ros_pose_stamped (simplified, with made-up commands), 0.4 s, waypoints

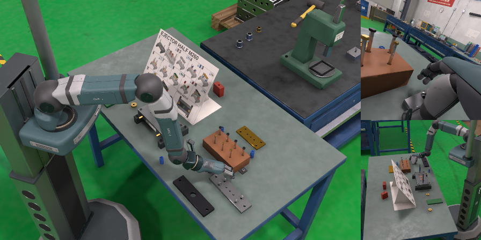R 642 190 29, 29 32 -90, 96 -6 28, 70, tips 15 4 124, 24 89 126, 6 89 125. Base. Camera 809 -815 1411, -23 65 -72, 95 32 -1
pose: {position: {x: 0.6417, y: 0.1900, z: 0.0289}, orientation: {x: -0.693, y: -0.686, z: -0.222, w: 0.015}}
gripper: {position: 0.0701}
thumb: {thumb_x: 0.0151, thumb_y: 0.0042, thumb_z: 0.1242}
index: {index_x: 0.0241, index_y: 0.0894, index_z: 0.1257}
middle: {middle_x: 0.0062, middle_y: 0.0893, middle_z: 0.1250}
base: {forward: 0.0000, left: 0.0000, turn_left: 0.000}

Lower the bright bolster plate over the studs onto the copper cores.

pose: {position: {x: 0.6736, y: 0.1641, z: 0.0272}, orientation: {x: -0.692, y: -0.687, z: -0.223, w: 0.015}}
gripper: {position: 0.0599}
thumb: {thumb_x: 0.0151, thumb_y: 0.0043, thumb_z: 0.1242}
index: {index_x: 0.0241, index_y: 0.0896, index_z: 0.1257}
middle: {middle_x: 0.0061, middle_y: 0.0895, middle_z: 0.1250}
base: {forward: -0.0002, left: 0.0000, turn_left: 0.000}
